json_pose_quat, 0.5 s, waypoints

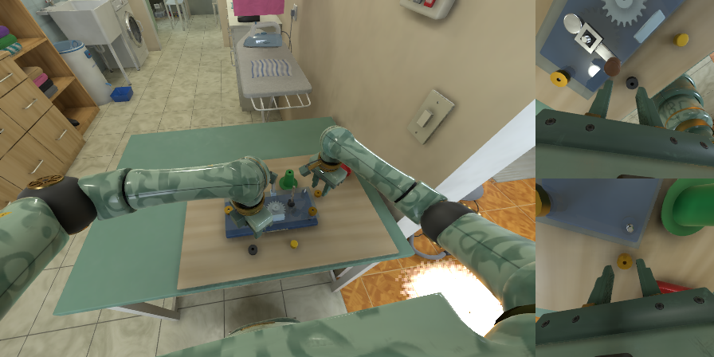R 494 -262 52, 1 0 -100, 89 46 1, 36. L 366 -14 105, 0 0 -100, -87 -50 0, 37. Base. Head -10 51. Camera 130 -14 603, 62 -11 -78, -18 -98 0
{"right": {"position": [0.494, -0.262, 0.052], "rotation": [0.004, 0.520, 0.854, 0.001], "gripper": 0.036}, "left": {"position": [0.366, -0.014, 0.105], "rotation": [0.001, -0.866, 0.501, 0.003], "gripper": 0.037}, "base": [0.000, 0.000, 0.000], "head": [-0.179, 0.889]}

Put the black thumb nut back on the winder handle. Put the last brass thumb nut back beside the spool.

{"left": {"position": [0.338, -0.008, 0.051], "rotation": [0.004, -0.835, 0.550, 0.006]}, "head": [-0.180, 0.889]}
